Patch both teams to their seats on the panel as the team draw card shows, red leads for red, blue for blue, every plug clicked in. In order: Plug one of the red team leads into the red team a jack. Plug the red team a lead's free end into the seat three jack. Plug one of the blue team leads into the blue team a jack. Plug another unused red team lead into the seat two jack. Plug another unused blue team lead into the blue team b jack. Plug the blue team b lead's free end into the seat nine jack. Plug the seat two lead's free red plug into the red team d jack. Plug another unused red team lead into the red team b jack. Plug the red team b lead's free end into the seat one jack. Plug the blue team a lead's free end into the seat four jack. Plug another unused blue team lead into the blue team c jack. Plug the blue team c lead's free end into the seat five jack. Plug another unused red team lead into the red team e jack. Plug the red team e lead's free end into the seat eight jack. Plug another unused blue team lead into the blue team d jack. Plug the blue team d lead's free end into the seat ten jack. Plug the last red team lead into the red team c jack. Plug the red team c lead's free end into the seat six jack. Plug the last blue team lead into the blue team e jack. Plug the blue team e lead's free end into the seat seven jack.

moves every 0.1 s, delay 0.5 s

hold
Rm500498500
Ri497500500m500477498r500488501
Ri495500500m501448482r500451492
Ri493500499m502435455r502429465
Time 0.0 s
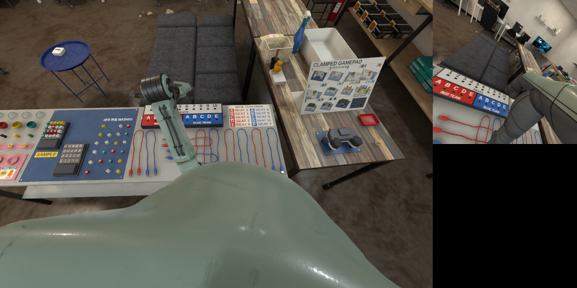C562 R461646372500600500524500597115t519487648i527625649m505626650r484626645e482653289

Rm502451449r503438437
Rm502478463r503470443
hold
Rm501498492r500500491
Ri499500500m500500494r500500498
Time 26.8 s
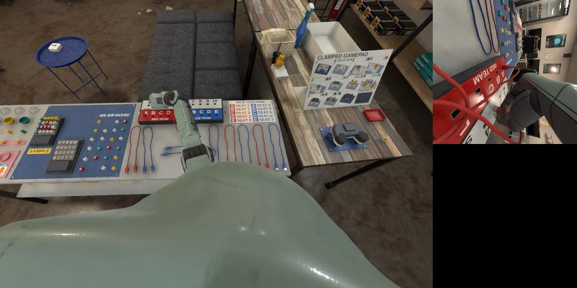C562 R421695423491568573401501487002t521541648i521569650m508554576r487552568e482642308

R505502501496495500500
R506502500499495500500
R505502500500497500500
hold
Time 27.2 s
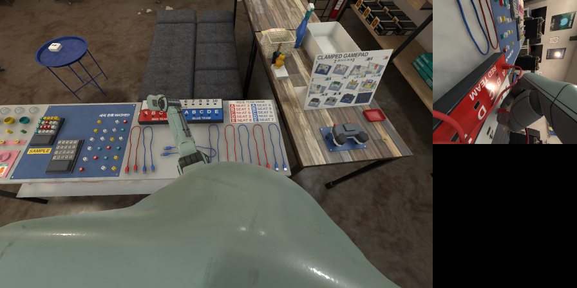C562 R420697422507572569400502508002t519540648i522568651m508554576r487552568e479643305

hold
R501503500t501516495i503478491
R499504500t503529488i506465483m500500501r500499501
R500506500500500501500t505540481i509456475
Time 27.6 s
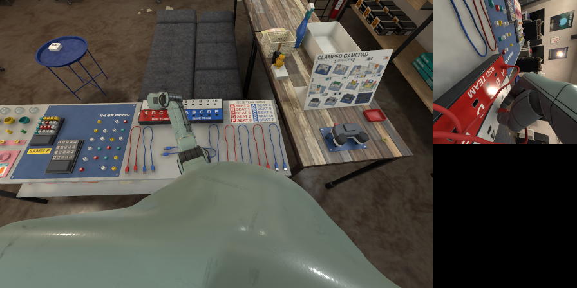C562 R421697422503574567400502502001t519542648i522570651m508554576r487552568e480642307

R501507500t506541480i509456475
R502509500499500501500r500501499
R503512500499500502500i509456474m500500499
R503514499499500502500
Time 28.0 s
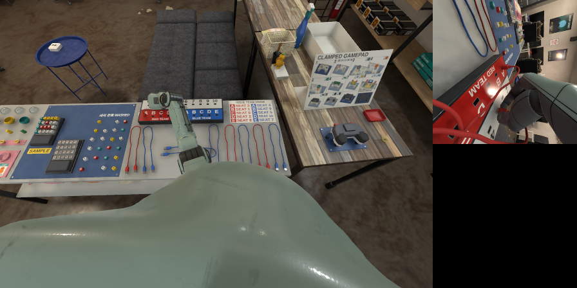C562 R421697422502574567400502501001t519542648i521570651m508554576r487552568e480642307

R503516499499500502500
R503516499
R503518499498499501500
hold
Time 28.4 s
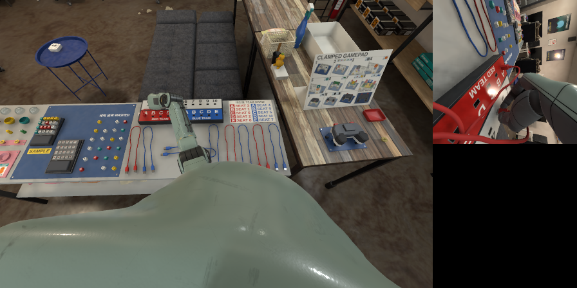C562 R420698422500574567400499501000t517543647i522569651m508554577r487551568e479641308

R502518499
R502518499498500498500
hold
R502517499t506531487i507465483
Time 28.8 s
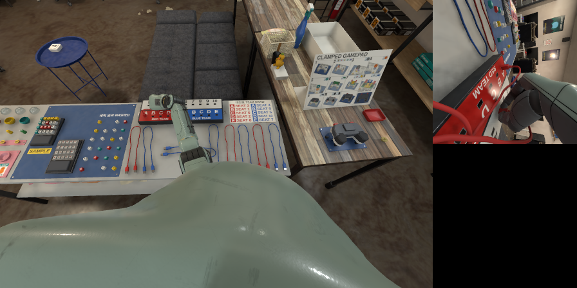C562 R420699423498573568400495502000t517544647i521569651m508554576r487552567e480642308

R501514499t502511497i502487496
R501510500t500499500i500501500
R501506500
R500502500i500501500
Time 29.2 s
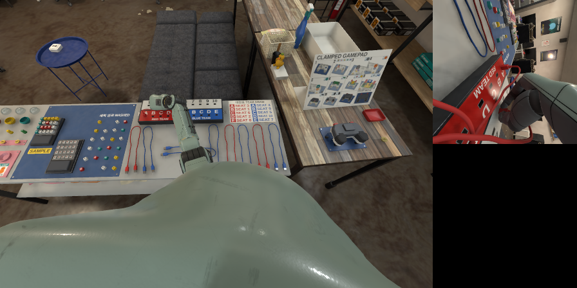C562 R420699423496573568400493501000t517544647i521569651m508554576r487552567e480642308

R500499500t500499500
R500497500t500497500i500502500
R500491497t501493500i499506499m500499503r500498503
R500484494t502493500i499507498m500500505r500497507
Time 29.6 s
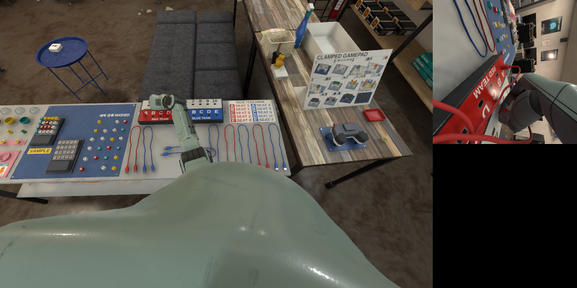C562 R421699422496574567400494501001t516542648i521570651m508554576r487552567e481642307

R500478488t502496501i499505499m500499509r500497508
R500472484t502499501i500501500m500499508r500498508
R501466479m500501505r500499506
R501460476499501500500m500500503r500500504
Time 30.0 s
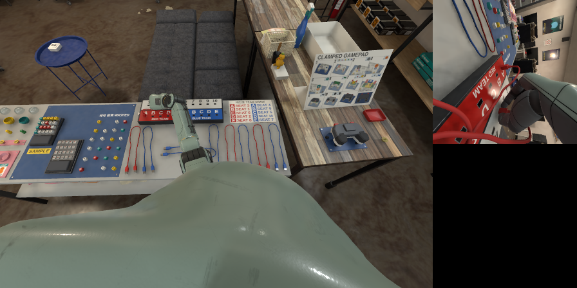C562 R421698421497575566400495501005t516540648i521573651m508554576r487552567e481643306

R502459476495507503500m500500503
R504462477491513507500i500499500m500500502
R508473475489517509500m500500502
R512486472487518509500
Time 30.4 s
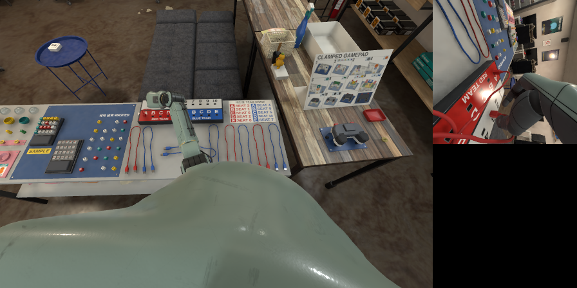C562 R421689417497575567400495501012t518534648i520579650m508552584r487548576e482646301

R514496472487519509500
R515502474487519509500
R515507475487519509500
R514509477488519509500m499500501
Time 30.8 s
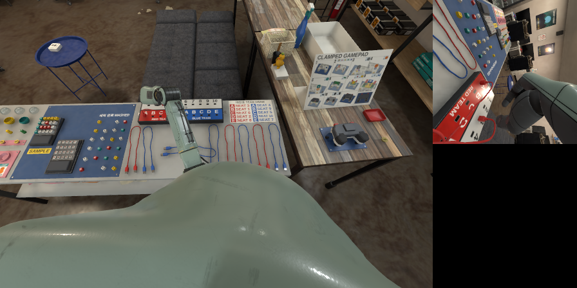C562 R422672406500579561401490512011t519535649i521578650m508552588r487548579e483651294

R513510477488518509500
R513510477487518509500m500500501
R514512478487519509500
R514513479488519509500
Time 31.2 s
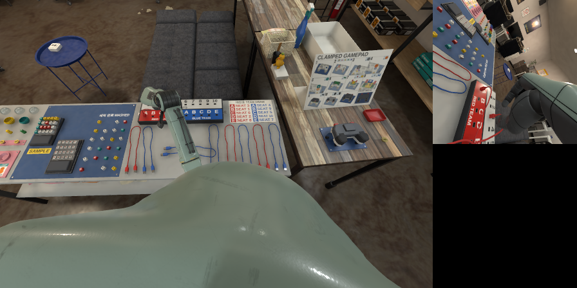C562 R428669393503589545411482542011t519535649i521577650m508552589r487548579e486655285

R514515478487518509500
R514516477487518509500
R514519478488518509500
R514523480489517508500
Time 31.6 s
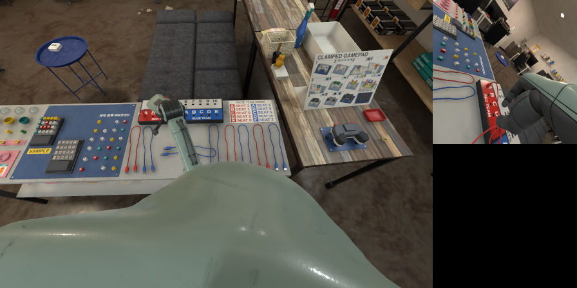C562 R434673381499596526430481569011t519535649i521577650m508552590r487548579e489659276

R512524483490515507500
R509523485491512506500
R507521488494508504500
R506517491497505502500
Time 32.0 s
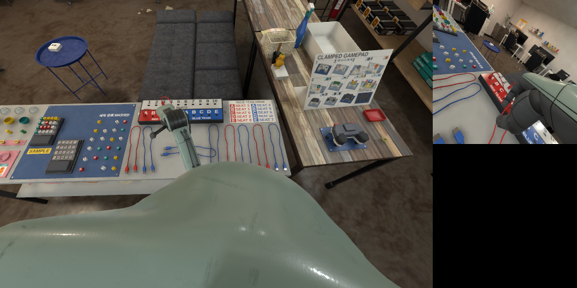C562 R440680370490599509455487589011t519535649i521577650m508552590r487548579e493661267

R503510495
hold
R500500500500500500500
hold
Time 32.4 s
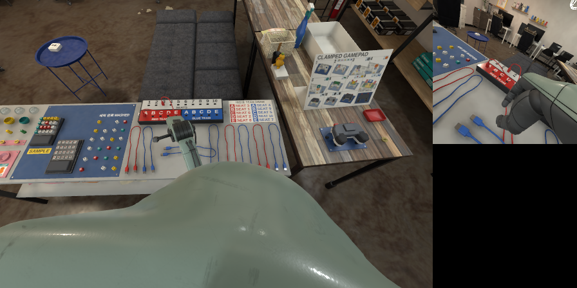C562 R445690362479598497478498598011t519535649i521577650m508552590r487548579e497663259

hold
R492506497498498507500
R484512495496496515500
R483515495496495518500
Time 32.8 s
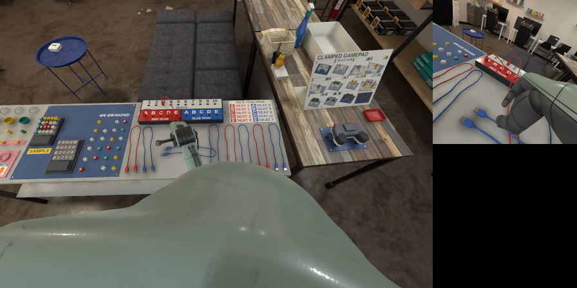C562 R446695359477597496483500599011t519535649i521577650m508552590r487548579e498664255

R485515496496495519500
R491517497497497516500
R496519499498498511500
R498517499499499506500
R499512500
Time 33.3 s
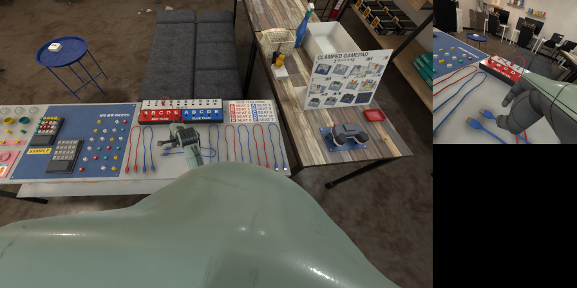C562 R442697358466594492480501598011t519535649i521577650m508552590r487548579e499664254

R500507499
R500502499500500500500
hold
R500502500
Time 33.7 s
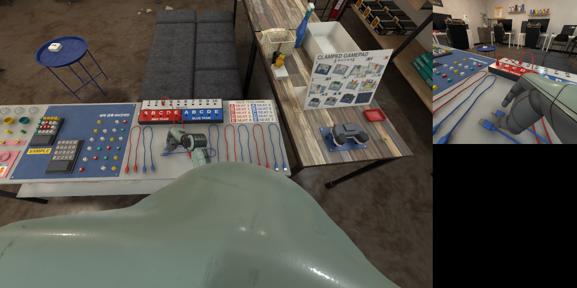C562 R437705357447583485474500597011t519535649i521577650m508552590r487548579e499664253

Rt499501500i500498500
Rt499504500i500495500
hold
Rt499504500i501495500
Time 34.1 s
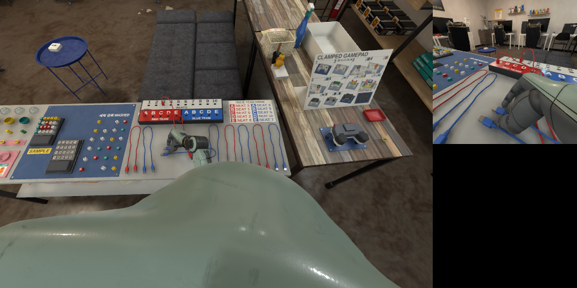C562 R437708356445582485474500596010t520536648i521577650m508552590r487548579e500664253

Rt499505500i501495500
Rt499505500i501495500
Rt499506500i501495500
Rt499505499i500496499m500500499
Rt499510497i501492497m500500497r500500497
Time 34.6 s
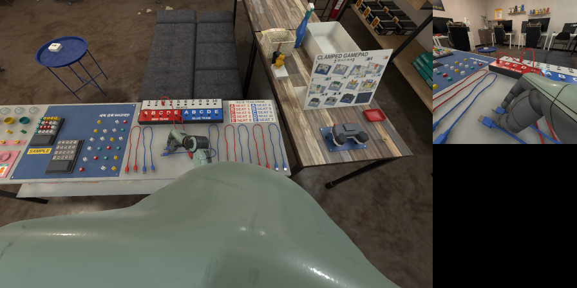C562 R437708357445582485474500596006t521538649i521572650m508552590r487548579e500664253

Rt500515495i502487495m500499496r500500496
Rt500515495i502487495m500500496
Rt500516495i502485495m500500496r500500497
Rm500500496r500500497
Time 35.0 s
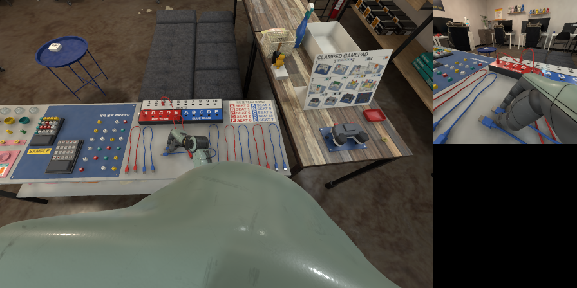C562 R437707357445582485474500596003t521539650i522570651m508552590r487548579e499664254

Rm500500496r500500497
Rm500500496r500501497
Rm500500496r500501497
hold
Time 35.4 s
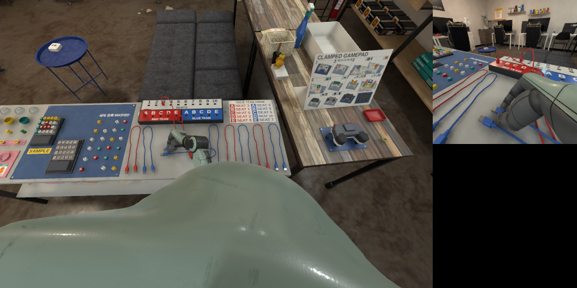C562 R437708356445582485474500596001t521540649i522569650m508552586r487548576e500664253

R500500500m500500497r500501497
R500493500
R500483500501499499500t500513496i502487496m500501498r500501498
R500472501505495497500t501509498i501492498m500501498r500501498
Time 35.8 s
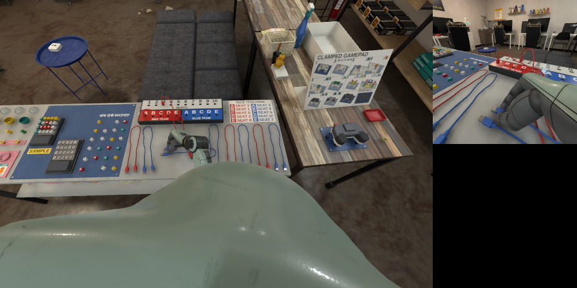C562 R437708356445582485474500597001t521540649i522569650m508552581r487549572e500664253

R500465504510490495500t501508498m500501499r500501499
R503465510513487493500t502509498i502490497
R506469517515485492500t502511497i502489496
R508476521516484492500t502510497i501490496
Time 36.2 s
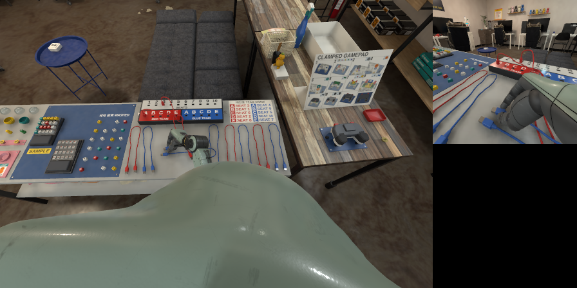C562 R437705356445582485474500596001t519541649i522569650m508553577r487550569e500664253

R509481522516484492500t502508498i501493498
R509485523516484491500i501492498
R509487523516484491500t502510497i501490497
R509489523516484492500t502511497i502488496
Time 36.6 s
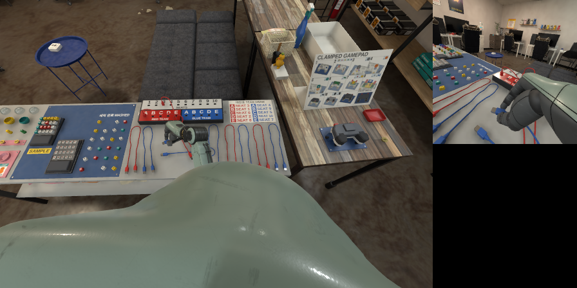C562 R438691360455589491458488590002t519540649i522569651m508554576r487551568e499663256

R510491522516484492500t502512496i502487495
R510492523517484491500t502514496i502486495
R511493524517484491500t502515496i503485495
R512495524516484491500t502516495
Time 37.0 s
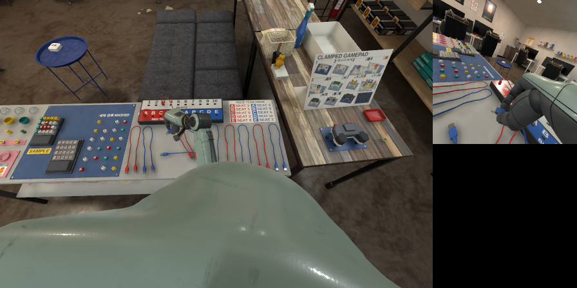C562 R443683370468595505435475572002t520540649i521569651m508554576r487551568e498662267

R512498525516485491500
R512500527516485492500t502515495
R513502528515485492500
R513505527514487493500t502513496i501486495
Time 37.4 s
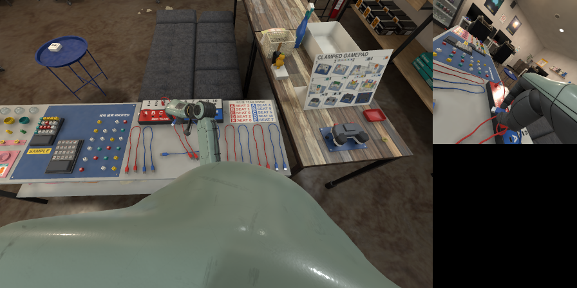C562 R448679381478595522416470545002t520540649i522569650m508554576r487551568e498659276

R511508523511490494500t502514496i501485495
R507511515507493496500
R504512507504496498500t502513496i502486495
R502509502t502512497i502488496
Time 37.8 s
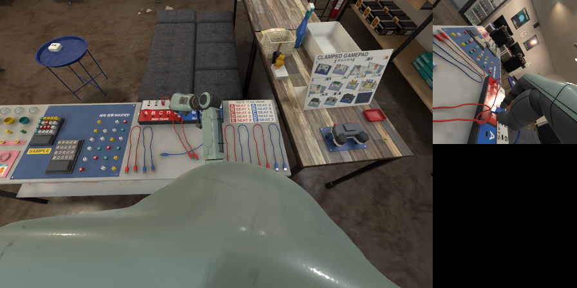C562 R453679394482590540405474517001t520541649i523569651m508554576r487551568e499656286

R501503501501500499500t501507498i501492497m500500499
R500500500m499500500
Ri501493498m500500501r500500501
Rt502508498
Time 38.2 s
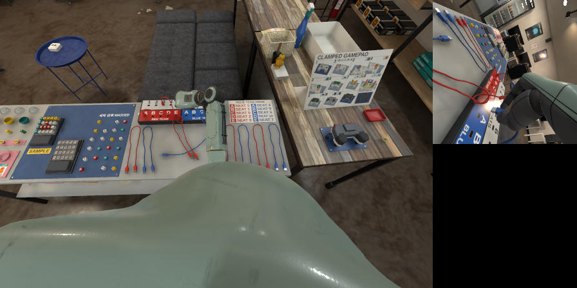C562 R457683403482585550402480499001t520541649i521569651m508554576r487551568e500652294

hold
hold
hold
hold
